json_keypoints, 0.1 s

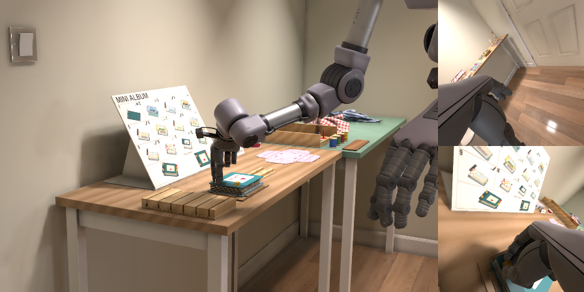R 375 -471 48, 0 -4 -100, -36 -93 4, 8, tips 14 35 124, 21 58 125, 5 57 124, -12 43 55, -28 40 50. L 593 425 239, 0 0 -100, -100 0 0, 96, tips 15 12 123, 26 -105 124, 5 -106 125, -16 -106 122, -40 -102 103. Base. Camera 1124 891 439, -47 -86 -19, -88 48 1
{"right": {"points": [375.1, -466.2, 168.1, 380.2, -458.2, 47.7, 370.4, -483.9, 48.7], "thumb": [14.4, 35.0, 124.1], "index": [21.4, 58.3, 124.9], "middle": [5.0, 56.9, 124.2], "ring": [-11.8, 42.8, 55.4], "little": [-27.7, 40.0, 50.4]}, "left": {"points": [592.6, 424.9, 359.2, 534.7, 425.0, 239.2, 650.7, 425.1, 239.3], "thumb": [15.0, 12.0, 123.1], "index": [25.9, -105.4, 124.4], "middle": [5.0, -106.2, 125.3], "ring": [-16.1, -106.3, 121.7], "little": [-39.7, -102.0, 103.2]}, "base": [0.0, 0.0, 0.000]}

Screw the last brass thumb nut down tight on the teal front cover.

{"right": {"points": [379.3, -468.7, 166.3, 382.6, -466.0, 46.0, 367.1, -478.6, 46.9], "thumb": [18.2, 43.3, 122.0], "index": [21.1, 53.2, 123.6], "middle": [5.0, 54.0, 122.9], "ring": [-11.7, 42.8, 55.3], "little": [-27.5, 40.1, 50.3]}, "left": {"points": [592.7, 424.9, 359.1, 534.7, 424.9, 239.1, 650.7, 424.9, 239.1]}, "base": [0.0, -0.3, 0.000]}
